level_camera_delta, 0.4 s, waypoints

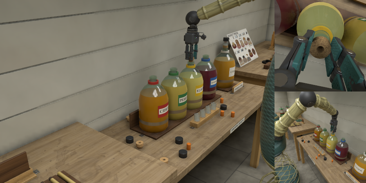R 323 428 1680, 0 100 0, -66 0 -75, 32. Base. Camera 770, -1 36 93, 100 3 0

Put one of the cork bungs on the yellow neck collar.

R500505500500500500492 B500500500
